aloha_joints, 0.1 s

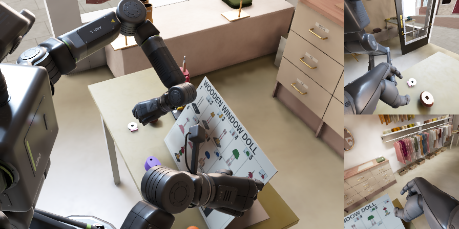R joints 85 50 -59 111 -121 65 -81, 571 -130 376, 28 71 -65, 93 -37 0, 24, tips 15 20 124, 15 74 125, 6 43 74, -10 40 66, -21 39 60. L joints 109 45 -131 102 118 -97 -109, 321 329 115, -12 47 -88, 97 26 0, 32, tips 15 -14 125, 16 -79 126, 7 -43 74, -10 -40 66, -21 -39 59. Torso joints 246. Base. Camera 424 -565 982, -1 72 -70, 100 2 1
[1.897, 0.780, -2.285, 1.774, 2.064, -1.698, -1.898, 0.34, 0.015, -0.014, 0.125, 0.016, -0.079, 0.126, 0.007, -0.043, 0.074, -0.010, -0.040, 0.066, -0.021, -0.039, 0.059, 1.489, 0.879, -1.031, 1.932, -2.111, 1.137, -1.416, 0.25, 0.015, 0.020, 0.124, 0.015, 0.074, 0.125, 0.006, 0.043, 0.074, -0.010, 0.040, 0.066, -0.021, 0.039, 0.060, 0.246, 0.000, 0.000, 0.000]

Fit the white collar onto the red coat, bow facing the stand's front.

[1.779, 0.856, -2.250, 1.874, 1.941, -1.646, -1.835, 0.34, 0.015, -0.014, 0.125, 0.016, -0.080, 0.126, 0.007, -0.043, 0.074, -0.010, -0.040, 0.066, -0.021, -0.039, 0.059, 1.490, 0.878, -1.030, 1.931, -2.110, 1.139, -1.416, 0.25, 0.015, 0.019, 0.124, 0.015, 0.074, 0.125, 0.006, 0.044, 0.074, -0.010, 0.040, 0.066, -0.021, 0.040, 0.060, 0.245, 0.000, 0.000, 0.000]
